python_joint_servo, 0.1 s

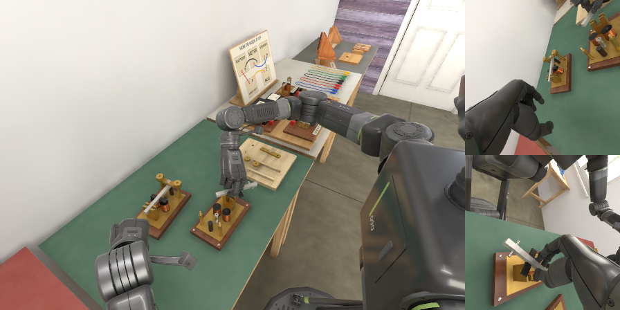R joints 75 48 -73 96 116 -79 -89, 430 -151 121, 19 15 -97, -62 79 0, 7, tips 15 35 124, 24 57 125, 7 57 125, -10 42 56, -22 41 51. L joints 67 40 -56 96 70 -60 -21, 571 130 162, 33 2 -94, -45 88 -14, 25, tips 15 -19 124, 15 -74 125, 6 -44 75, -10 -40 66, -21 -39 60. Torso joints 317. Base. Camera 268 327 713, 23 -71 -66, -95 -32 0
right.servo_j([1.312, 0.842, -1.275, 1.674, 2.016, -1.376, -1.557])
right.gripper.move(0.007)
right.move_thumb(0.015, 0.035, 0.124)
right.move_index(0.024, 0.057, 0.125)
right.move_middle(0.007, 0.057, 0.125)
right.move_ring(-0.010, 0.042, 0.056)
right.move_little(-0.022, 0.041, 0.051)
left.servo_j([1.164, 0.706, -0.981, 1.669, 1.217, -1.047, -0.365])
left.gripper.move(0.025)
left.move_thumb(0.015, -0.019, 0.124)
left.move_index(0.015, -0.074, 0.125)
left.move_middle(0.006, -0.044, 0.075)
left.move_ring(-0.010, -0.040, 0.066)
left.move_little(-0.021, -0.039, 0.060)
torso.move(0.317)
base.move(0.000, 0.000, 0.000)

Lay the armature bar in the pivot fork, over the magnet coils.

right.servo_j([1.349, 0.684, -1.290, 1.513, 2.048, -1.546, -1.761])
right.gripper.move(0.000)
right.move_thumb(0.018, 0.054, 0.117)
right.move_index(0.022, 0.047, 0.121)
right.move_middle(0.006, 0.047, 0.120)
right.move_ring(-0.010, 0.043, 0.055)
right.move_little(-0.021, 0.041, 0.052)
left.servo_j([1.162, 0.707, -0.981, 1.669, 1.217, -1.045, -0.365])
left.move_middle(0.007, -0.043, 0.074)
torso.move(0.318)
